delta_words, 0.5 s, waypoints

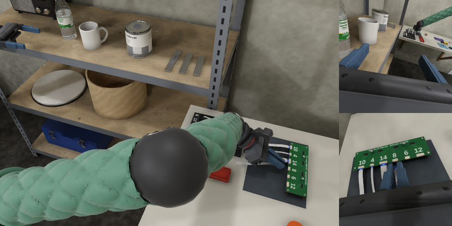R 347 790 546, 80 53 -28, -33 0 -94, 8. L -568 645 1053, 98 7 -18, -18 -1 -98, 110. Camera 831, 0 72 70, 100 1 0

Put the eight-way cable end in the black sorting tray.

R left 46 up 94 away 27 cw 1 close 3 L left 1 tipaway 0
